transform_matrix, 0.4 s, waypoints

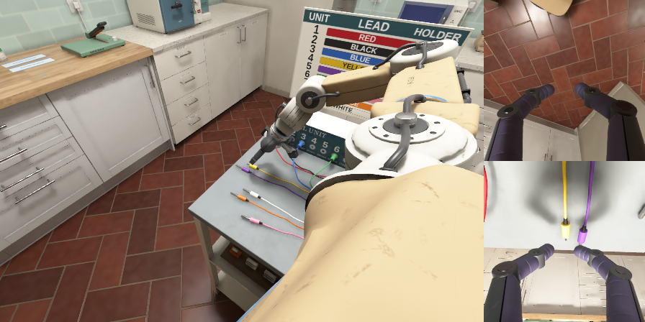R 346 -562 60, 45 -1 -89, 1 100 0, 24, tips 0 -21 146, 0 20 146. L 325 294 188, 8 5 -100, -51 86 0, 25, tips 0 21 146, 0 -20 147. Base. Head -55 44. Camera 65 -69 589, 41 -59 -70, -82 -57 0
right matrix: -0.892 0.014 0.453 0.346 0.011 1.000 -0.008 -0.562 -0.453 -0.002 -0.892 0.060; gripper: 0.024; thumb: 0.000 -0.021 0.146; index: 0.000 0.020 0.146
left matrix: -0.858 -0.507 0.077 0.325 -0.505 0.862 0.050 0.294 -0.092 0.004 -0.996 0.188; gripper: 0.025; thumb: 0.000 0.021 0.146; index: 0.000 -0.020 0.147
base: 0.000 0.000 0.000
head: -0.959 0.767

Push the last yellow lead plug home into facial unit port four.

right matrix: -0.890 -0.002 0.457 0.346 -0.001 1.000 0.002 -0.561 -0.457 0.001 -0.890 0.056; thumb: 0.000 -0.020 0.146; index: 0.000 0.019 0.146
left matrix: -0.858 -0.507 0.077 0.325 -0.505 0.862 0.050 0.294 -0.091 0.004 -0.996 0.188
head: -0.958 0.767
